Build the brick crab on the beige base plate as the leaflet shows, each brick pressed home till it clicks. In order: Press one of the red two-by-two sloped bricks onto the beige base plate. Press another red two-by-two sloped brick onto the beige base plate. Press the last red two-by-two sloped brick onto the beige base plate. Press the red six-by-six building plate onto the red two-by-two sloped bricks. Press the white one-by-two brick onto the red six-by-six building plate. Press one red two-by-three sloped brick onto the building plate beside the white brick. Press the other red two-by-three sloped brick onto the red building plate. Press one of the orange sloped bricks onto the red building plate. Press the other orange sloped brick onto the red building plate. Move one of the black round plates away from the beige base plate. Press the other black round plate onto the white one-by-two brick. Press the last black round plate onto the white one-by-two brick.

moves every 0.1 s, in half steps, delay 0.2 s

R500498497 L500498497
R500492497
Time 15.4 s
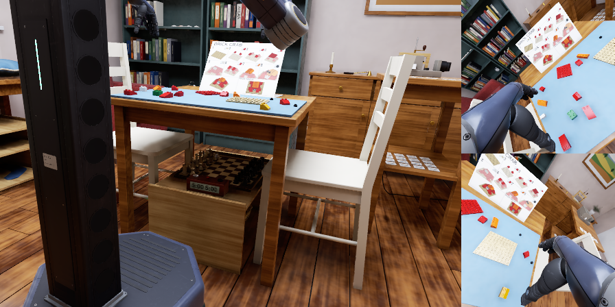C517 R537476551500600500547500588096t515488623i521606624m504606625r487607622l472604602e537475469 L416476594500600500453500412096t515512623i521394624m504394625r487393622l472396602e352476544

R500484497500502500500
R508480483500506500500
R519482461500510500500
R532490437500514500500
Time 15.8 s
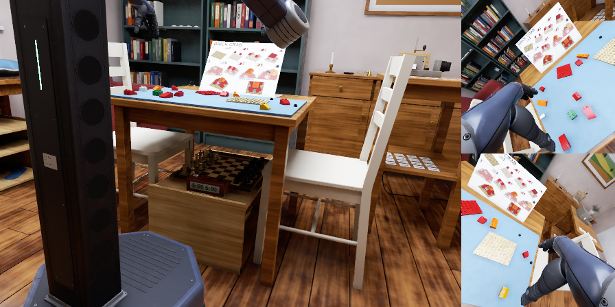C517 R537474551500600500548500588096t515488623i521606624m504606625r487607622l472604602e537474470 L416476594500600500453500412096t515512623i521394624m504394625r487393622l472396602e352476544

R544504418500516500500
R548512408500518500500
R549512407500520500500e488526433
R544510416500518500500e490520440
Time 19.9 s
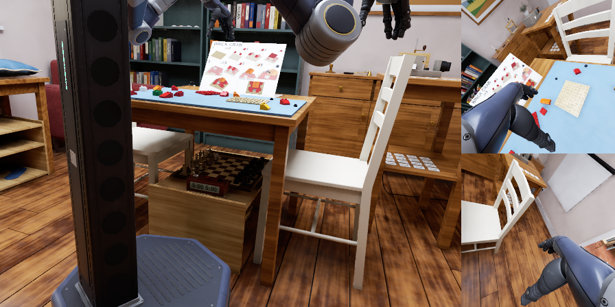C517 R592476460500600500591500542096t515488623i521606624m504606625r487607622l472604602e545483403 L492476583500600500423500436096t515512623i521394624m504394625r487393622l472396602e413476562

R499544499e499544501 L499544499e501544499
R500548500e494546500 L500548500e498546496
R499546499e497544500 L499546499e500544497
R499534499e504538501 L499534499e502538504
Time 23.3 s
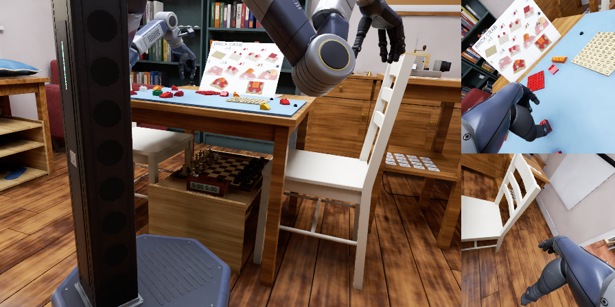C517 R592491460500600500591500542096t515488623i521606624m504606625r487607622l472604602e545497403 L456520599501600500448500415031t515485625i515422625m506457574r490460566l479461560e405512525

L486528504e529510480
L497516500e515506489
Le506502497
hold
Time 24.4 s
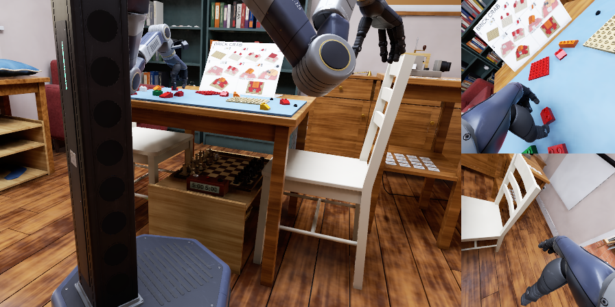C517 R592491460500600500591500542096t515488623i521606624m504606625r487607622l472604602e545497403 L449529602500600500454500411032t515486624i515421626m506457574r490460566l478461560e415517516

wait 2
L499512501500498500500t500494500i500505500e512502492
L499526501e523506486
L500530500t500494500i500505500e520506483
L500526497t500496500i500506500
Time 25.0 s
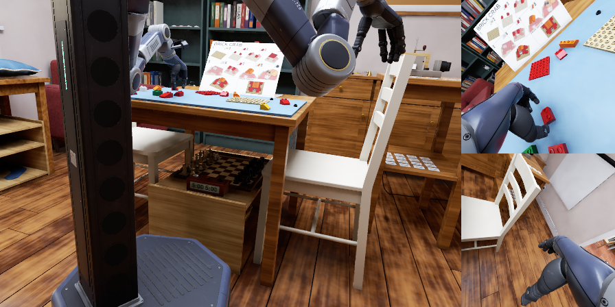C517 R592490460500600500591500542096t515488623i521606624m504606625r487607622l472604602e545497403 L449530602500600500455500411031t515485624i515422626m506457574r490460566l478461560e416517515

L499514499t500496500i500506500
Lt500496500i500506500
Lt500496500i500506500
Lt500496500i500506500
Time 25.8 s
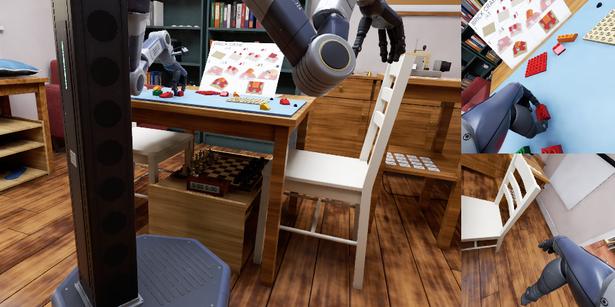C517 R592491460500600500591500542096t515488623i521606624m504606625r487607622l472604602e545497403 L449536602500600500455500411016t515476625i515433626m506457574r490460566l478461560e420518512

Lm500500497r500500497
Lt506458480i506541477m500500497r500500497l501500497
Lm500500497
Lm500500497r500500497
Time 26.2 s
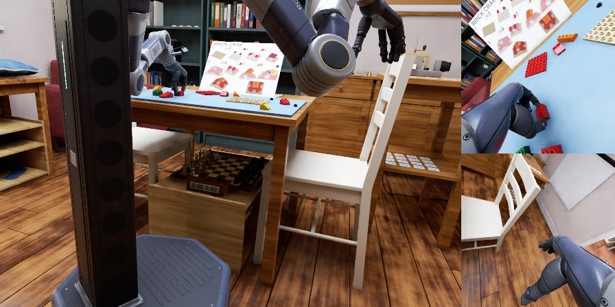C517 R592491460500600500591500542096t515488623i521606624m504606625r487607622l472604602e545497403 L449536602500600500455500411013t514473624i515434625m506456570r490460562l479461556e420518512

Lm500500497r500499497l500500498
hold
Lm500500497r500499497l500499498
L499490499
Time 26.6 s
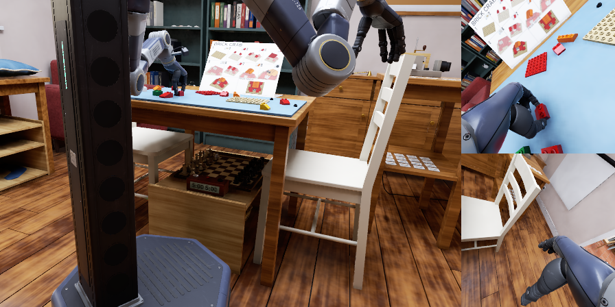C517 R592491460500600500591500542096t515488623i521606624m504606625r487607622l472604602e545497403 L449536602500600500455500411013t514472624i515433625m506456567r490460559l479461554e420518512

L503476500
L523466499500498500500t507460481m500499498r500499499l500499499
L548462498500496500500
L581472497500494500500
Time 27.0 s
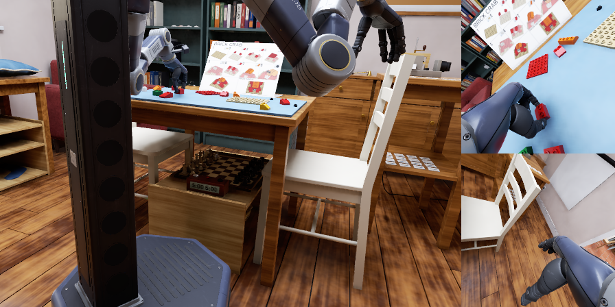C517 R592491460500600500591500542096t515488623i521606624m504606625r487607622l472604602e545497403 L450532602500600500456500410013t514472624i515433625m506456564r490459557l479460552e419518514

L609488496500492500500r499499499l500499499
L623496495500492500500
L626496495500492500500
L626496495501490499500e530472581
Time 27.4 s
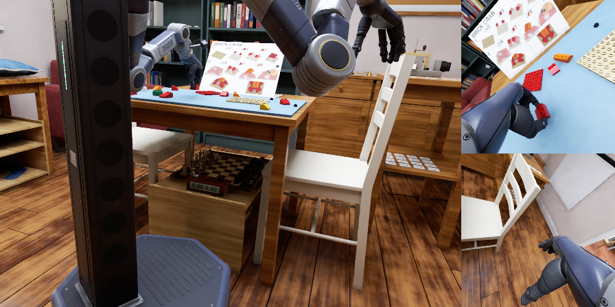C517 R592491460500600500591500542096t515488623i521606624m504606625r487607622l472604602e545497403 L469528601499600500460499408014t516473624i515433625m506455563r490458556l478458551e418516523

L626494495501490499500e542468581
L623494495501492499500e559464575
L617496495500492497500e568464562
L599504495500492497500t504460480r500499500e564468542
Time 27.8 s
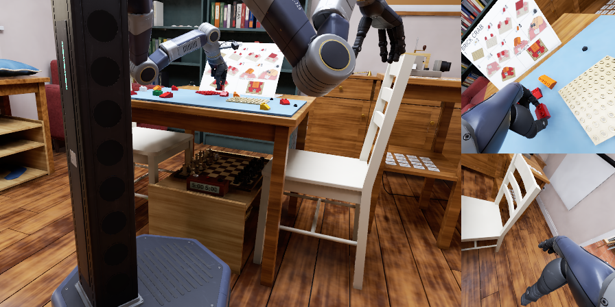C517 R592491460500600500591500542096t515488623i521606624m504606625r487607622l472604602e545497403 L497527601499600500466499406014t516473624i515433625m506455563r490458556l478458551e424510540

L575512495e551478524
L541520496501498499500
L511522499
L500514500t503461481i509543477
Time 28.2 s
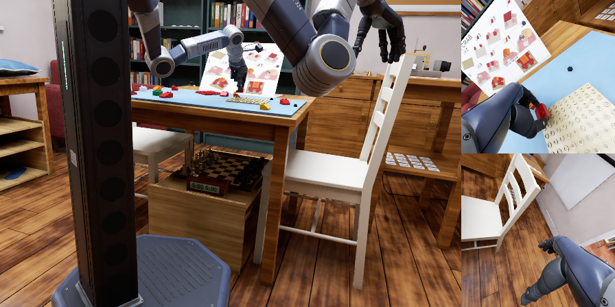C517 R592491460500600500591500542096t515488623i521606624m504606625r487607622l472604602e545497403 L517529600499600500470499405013t516472624i515433625m506455563r490457556l478458551e438503550

hold
hold
hold
L496502499500506500500
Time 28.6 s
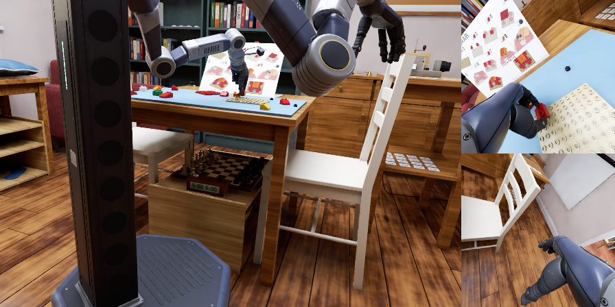C517 R592490460500600500591500542096t515488623i521606624m504606625r487607622l472604602e545497403 L518532600500600500471500404013t515472624i515433625m506455563r490457556l478458551e439504550

L494506497500510500500
L494510497
L496508499
L497504500
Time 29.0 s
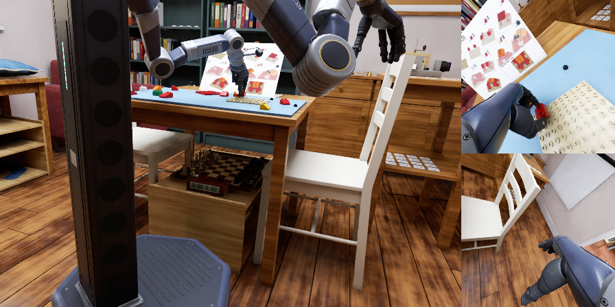C517 R592491460500600500591500542096t515488623i521606624m504606625r487607622l472604602e545497403 L517533600500600500466500406013t515472624i515433625m506455563r490457556l478458551e438504549

hold
hold
L499502501
hold
L499500501
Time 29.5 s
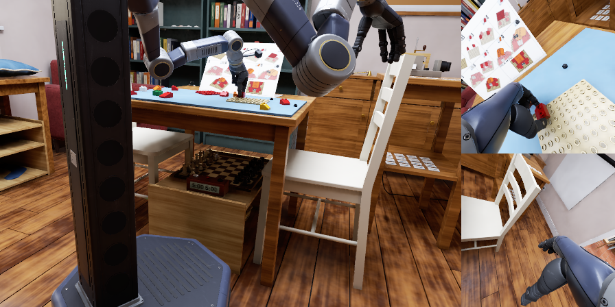C517 R592491460500600500591500542096t515488623i521606624m504606625r487607622l472604602e545497403 L517533600500600500466500406013t515472624i515433625m506455563r490457556l478458551e437505549

L499500501
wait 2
L497508500
L499514499
L499518499
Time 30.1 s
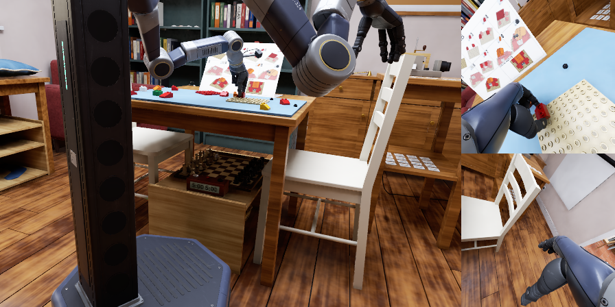C517 R592491460500600500591500542096t515488623i521606624m504606625r487607622l472604602e545497403 L517534600500600500467500406013t515472624i515433625m506455563r490457556l478458551e437505549

L497524500
L497524500
L497528500t505459481i509542478
hold
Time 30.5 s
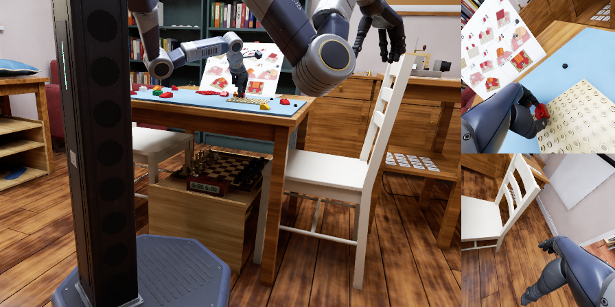C517 R592490459500600500591500542096t515488623i521606624m504606625r487607622l472604602e545497403 L517534600500600501466501406013t515473624i515433625m506455563r490457556l478458551e437505548

hold
L496530499498500496500
L496534499498500493500
L494536500498500493500
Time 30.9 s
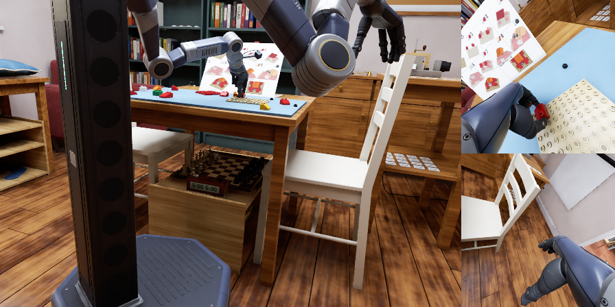C517 R592491459500600500591500542096t515488623i521606624m504606625r487607622l472604602e545497403 L517534600500600500466500406013t515472624i515433625m506455563r490457556l478458551e437505548

L494538500498500493500
L496540499
hold
hold
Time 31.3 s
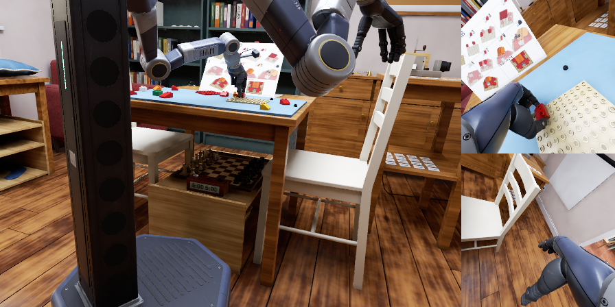C517 R592490459500600501591500542096t515488623i521606624m504606625r487607622l472604602e545497403 L517534600508600499466502406013t515472623i515433625m506455563r490457556l478458551e435507546

L497520500t502478493i504523492
L496502499t500499500i500501500
L497498497t500502500i500499500
L497492497t500502500i500497500
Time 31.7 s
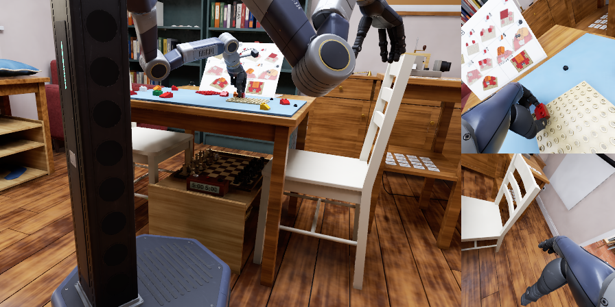C517 R592491459500600500591500542096t515488623i521606624m504606625r487607622l472604602e545497403 L517534600507600499466501406013t516472623i515433625m506455563r490457556l478458551e435507546

L497474497t500503500i500496500e498490511
L500456503t500508500i500492500m500501503r500501502l500501501
L513468528502500507500t499509500i500492500m500501506r500500504l501503503
L522490550502500513500t500507500i501495500r500501505l500501504
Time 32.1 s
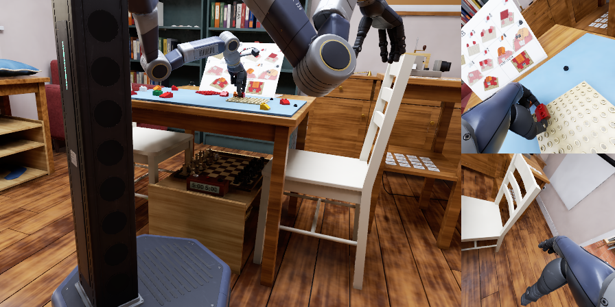C517 R592490460500600500591500542096t515488623i521606624m504606625r487607622l472604602e545497403 L517531600507600499467501406020t515476624i515429625m506455563r490457556l478458551e435505549

L516498539502500510500t500503500m500500506r500503505l500501503
Lm500500506r500503504l500499504
Lr500502503l501501504
Lr500500502l501501504
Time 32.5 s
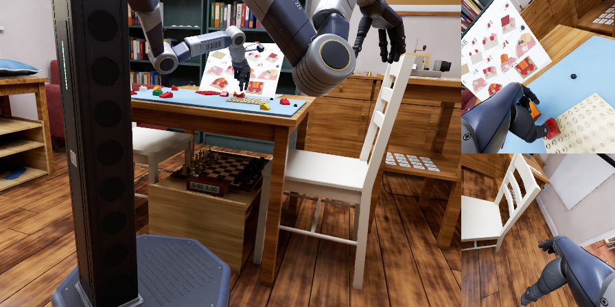C517 R592491460500600500591500542096t515488623i521606624m504606625r487607622l472604602e545497403 L520528608500600500466500406030t515484624i515422625m506457570r490459562l478460555e441499555

L499500499t500499501r500500502
hold
L500502500r500499502
L500502500r500499501
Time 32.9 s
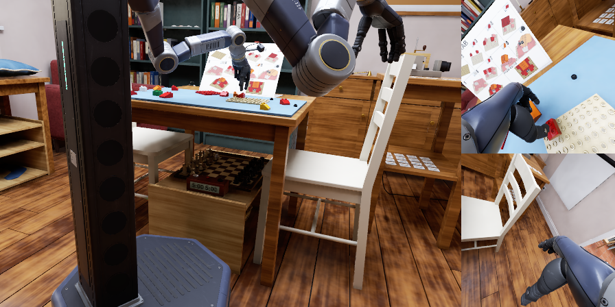C517 R592490460500600500591500542096t515488623i521606624m504606625r487607622l472604602e545497403 L520528608500600500466500406030t515484624i515422625m506457574r490460565l479461559e440500554

L499502499
hold
hold
hold
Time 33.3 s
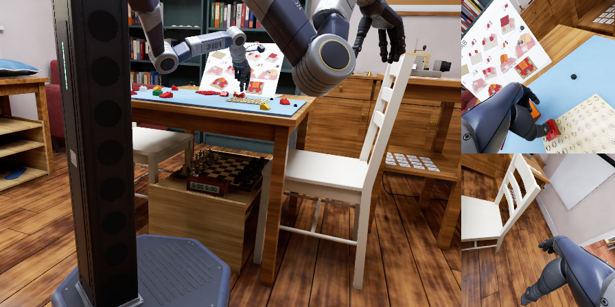C517 R592490460500600500591500542096t515488623i521606624m504606625r487607622l472604602e545497403 L520529608500600500466500406029t515483625i515422625m506457574r490460566l479461559e441500554

L497502500
L497508500
L497512500
L499512499
L499514499
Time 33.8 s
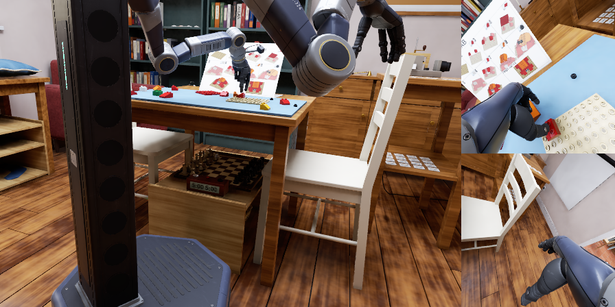C517 R592491460500600500591500542096t515488623i521606624m504606625r487607622l472604602e545497403 L520530608500600500466500406029t515483625i515422625m506457574r490460566l479461559e440500554

L497520497
L497526497t501501500
L497532497499500501500
L497536497t501501500
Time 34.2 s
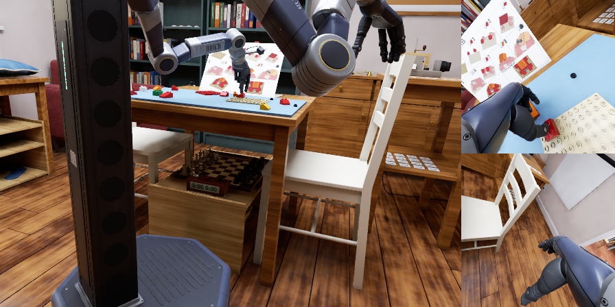C517 R592490459500600500591500542096t515488623i521606624m504606625r487607622l472604602e545497403 L520530608501600501466501406029t515483625i515422625m506457574r490460566l479461559e440500554

L497538497
hold
L494538497t502500501
hold
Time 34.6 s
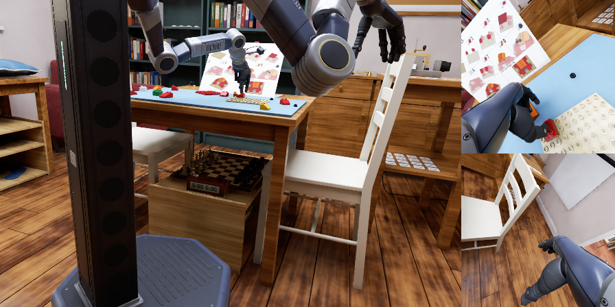C517 R592491459500600500591500542096t515488623i521606624m504606625r487607622l472604602e545497403 L520531608501600499466500406030t514484624i515422625m506457574r490460566l479461559e441500554

Lt503500501
L496534496
L496520496
L496502496t503500502
R499498501 L497486497
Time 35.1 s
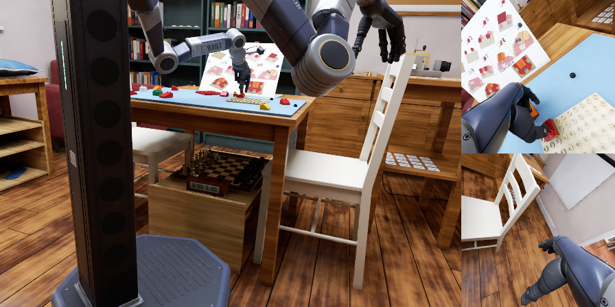C517 R592491459500600500591500542096t515488623i521606624m504606625r487607622l472604602e545497403 L520531608500600499466499406029t514484624i515422625m506457574r490460566l479461559e441500554

L497472497
L494466500t501500500e496490510
L487472502501498499500t499500499
L467482516500496500500
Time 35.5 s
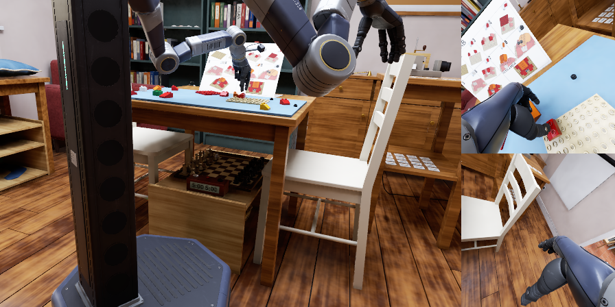C517 R592491460500600500591500542096t515488623i521606624m504606625r487607622l472604602e545497403 L520527608500600499466499406030t517484625i515422625m506457574r490460566l479461559e441500554

L445488531500492500500t498500499
L420496547500490500500
L402500555500488500500
L394502558500488500500e450506495
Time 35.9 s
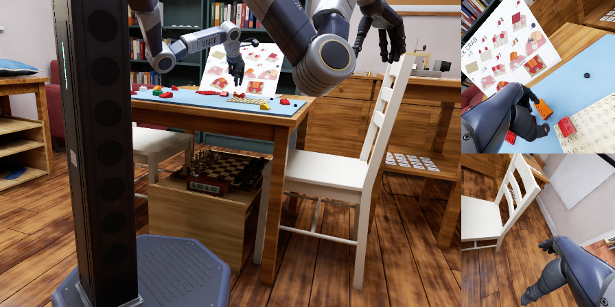C517 R592490460500600500591500542096t515488623i521606624m504606625r487607622l472604602e545497403 L509524614500600500471500404029t515484624i515422625m506457574r490460566l479461559e435500555

L393502559500488500500e452504497
L391502561500486500500e457502497
L391502561500486500500e462498498
L391502561500488500500e465494500
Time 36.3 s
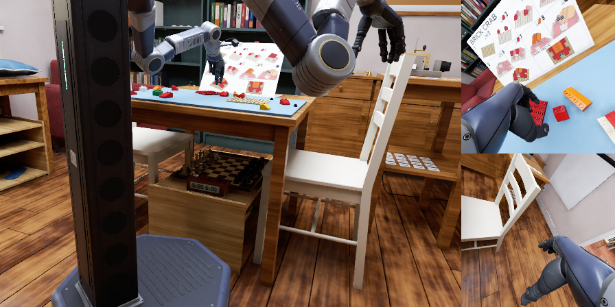C517 R592490460500600500591500542096t515488623i521606624m504606625r487607622l472604602e545497403 L488524626501600500479500402029t515484624i515422625m506457574r490460566l479461559e427501554

L393502562501488501500e468492503
L391502561501486501500e469488507
L393502559500486500500e471484511
L395500559500486500500e474482514
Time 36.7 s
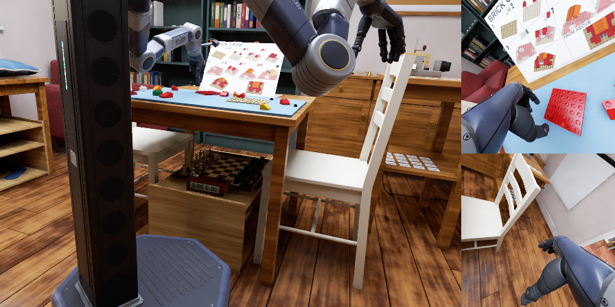C517 R592490460500600500591500542096t515488623i521606624m504606625r487607622l472604602e545497403 L462525641500600500490500400029t515484624i515422625m506457574r490460566l479461559e417500554

L399502555500488500500e478480515
L415506547501490501500e481480512
L434510537503492500500
L460516520503494500500
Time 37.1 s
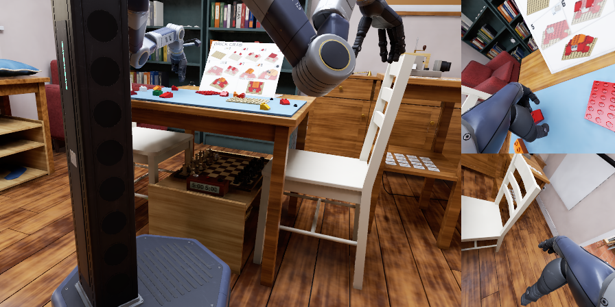C517 R592490460500600500591500542096t515488623i521606624m504606625r487607622l472604602e545497403 L442526652501600499499499400029t515484624i515422625m506457574r490460566l479461559e413496556

L485520505
hold
L501502499
hold
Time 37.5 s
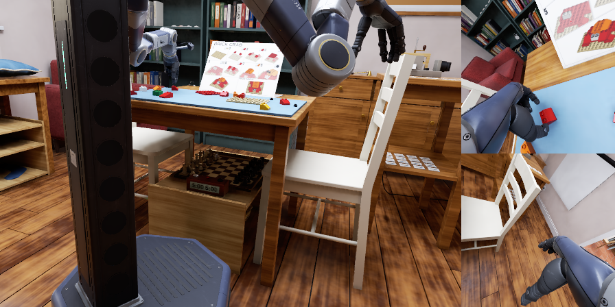C517 R592490460500600500591500542096t515488623i521606624m504606625r487607622l472604602e545497403 L435530656501600500502500400029t515484624i515422625m506457574r490460566l479461559e411495557

hold
hold
hold
L500496497
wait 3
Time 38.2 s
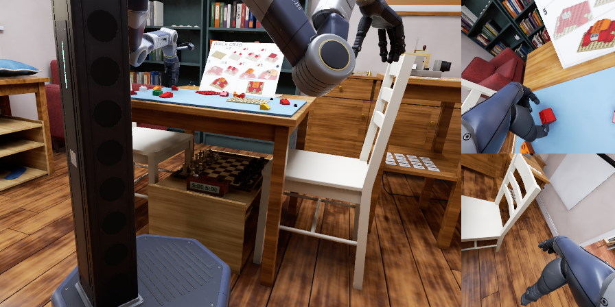C517 R592490460500600500591500542096t515488623i521606624m504606625r487607622l472604602e545497403 L435529656500600500502500400029t515484624i515422625m506457574r490460566l479461559e411495557

L498508496
L497520494499498501500
L497526497
L499524499500500500500
L500514497
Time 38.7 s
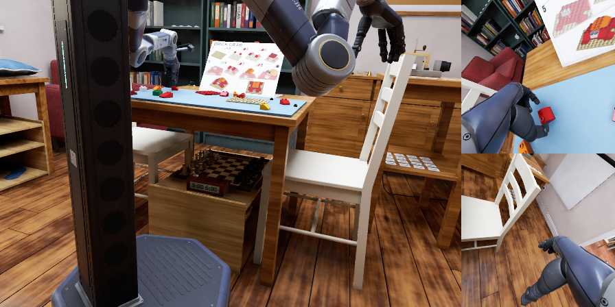C517 R592490460500600500591500542096t515488623i521606624m504606625r487607622l472604602e545497403 L435532655500600500503500400029t515484624i515422625m506457574r490460566l479461559e411496556

L500504497
hold
hold
Lt500495500i499505500
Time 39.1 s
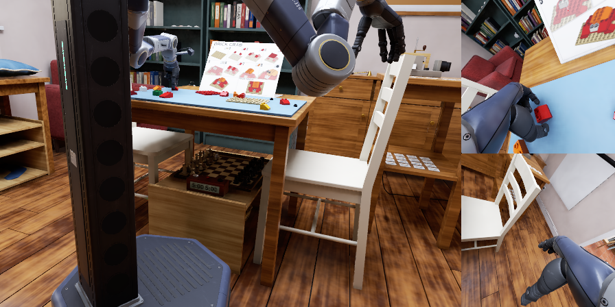C517 R592490460500600500591500542096t515488623i521606624m504606625r487607622l472604602e545497403 L435535655500600500503500400029t515484624i515422625m506457574r490460566l479461559e412496556

hold
Li500505500
Lt500496500i500505500
Li500505500
L499498499t500497500i500505500
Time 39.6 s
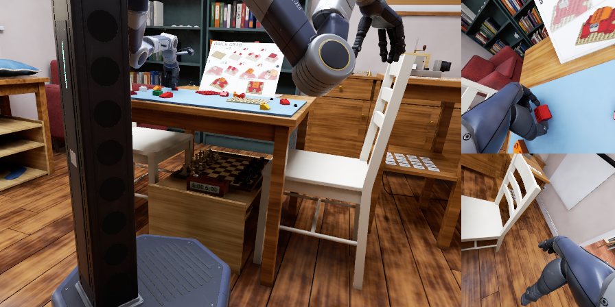C517 R592490460500600500591500542096t515488623i521606624m504606625r487607622l472604602e545497403 L435535656500600500503500400023t515479624i515427625m506457574r490460566l479461559e412496556

Lt500496500i500505500
Li500506500
Lt501494499i501508498
Lt502477493i504523491m500500498r500500498l500499498
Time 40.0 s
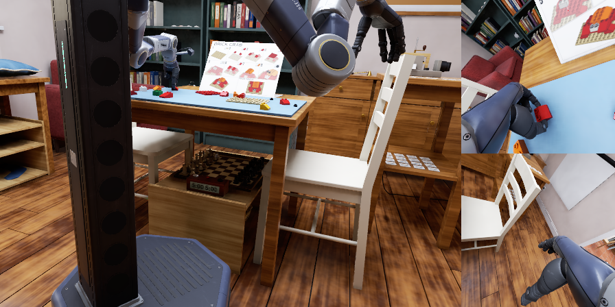C517 R592490460500600500591500542096t515488623i521606624m504606625r487607622l472604602e545497403 L435535656500600500503500400017t515476624i515432626m506457574r490460566l479461559e412496556

Lt504462484i507536482m500500497r500500497l501500497
Lt505457480i507539479m500500497l501500497
Li507539479m500500497r500500497l501499498
Lm500500497r500500497l501500498
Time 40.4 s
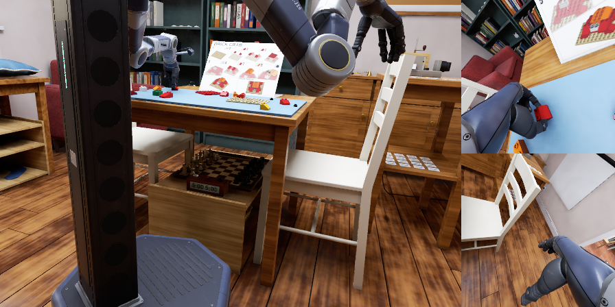C517 R592490460500600500591500542096t515488623i521606624m504606625r487607622l472604602e545497403 L435535656500600500503500400014t515475624i516435625m507456572r490460564l479461557e412496556

Li507540479m500500497l500500498
Lm500500497r500500497l500500498
hold
L500492497t505460481i508541478m500500497r500499497l500499498
L500482497
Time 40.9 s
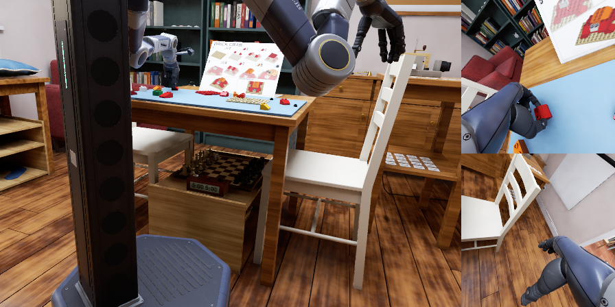C517 R592490460500600500591500542096t515488623i521606624m504606625r487607622l472604602e545497403 L435535656500600500503500400013t515473624i516434625m507456567r490460560l479460554e412496556

L507466495500502500500
L521450486500504500500m500499498r500499498l500499498
L547454469500506500500
L578472449500508500500e514514491
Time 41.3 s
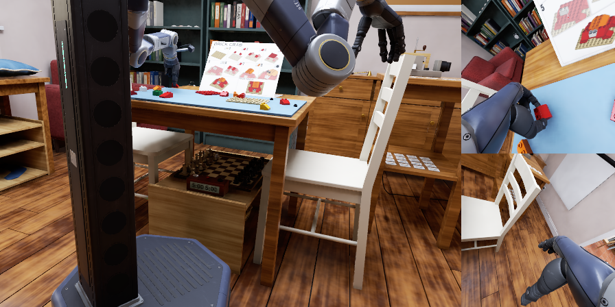C517 R592490460500600500591500542096t515488623i521606624m504606625r487607622l472604602e545497403 L436530655500600500502500400013t515473624i515434625m507456565r490459558l479459552e412496556

L600490437500510500500r499499499e521520486
L607496435500510500500e528518487
L610496432499510499500e532516491
L608496431499510499500e535512494
